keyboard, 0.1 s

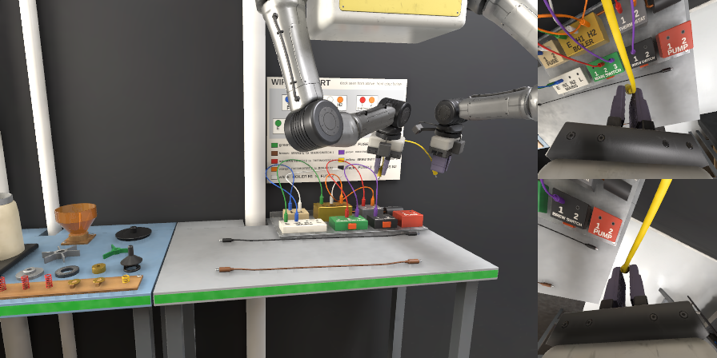R 526 158 1043, -1 97 26, 73 -17 66, 11. L 338 161 1020, -5 96 26, 92 15 -37, 11. Base. Camera 368, 0 19 98, 100 0 0

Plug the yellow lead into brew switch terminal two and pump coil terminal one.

R> d1 f13 w4 i1 e2 j3 x11 L> d11 f20 w4 i2 q2 l3 x11
